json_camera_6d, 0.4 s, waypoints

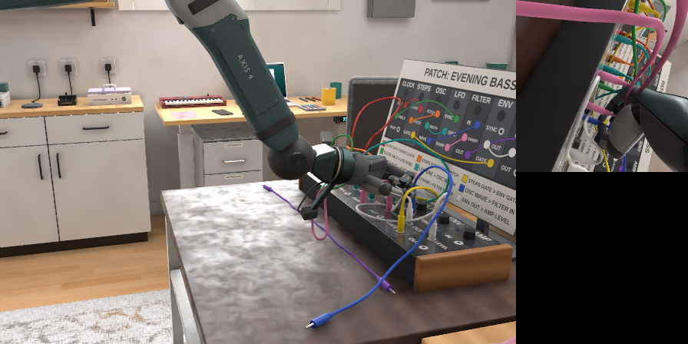R 275 41 881, 85 46 -26, 44 -36 82, 0, tips 13 36 107, 19 52 107, 7 44 68. Camera 1188, -1 -96 -28
{"arm": {"position": [0.275, 0.041, 0.881], "rotation": [-0.282, 0.814, 0.509, 0.443, -0.360, 0.821], "gripper": 0.000, "thumb": [0.013, 0.036, 0.107], "index": [0.019, 0.052, 0.107], "middle": [0.007, 0.044, 0.068]}}

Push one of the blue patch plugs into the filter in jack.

{"arm": {"position": [0.275, 0.054, 0.881], "rotation": [-0.284, 0.818, 0.500, 0.446, -0.349, 0.824], "gripper": 0.000, "thumb": [0.019, 0.050, 0.099], "index": [0.021, 0.040, 0.100], "middle": [0.007, 0.044, 0.067]}}
